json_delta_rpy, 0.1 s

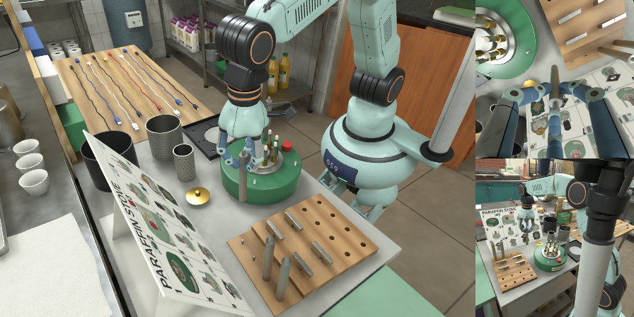R 504 74 205, 0 0 -100, 85 52 1, 12, tips 0 -14 146, 13 8 146, -12 7 146. Base. Camera 789 478 627, -43 -64 -64, -83 56 0

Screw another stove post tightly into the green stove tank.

{"arm": {"position": {"x": -5.1, "y": -12.6, "z": 3.3}, "rotation": {"roll": -0.2, "pitch": 0.0, "yaw": 10.7}, "grip": 0.00}}
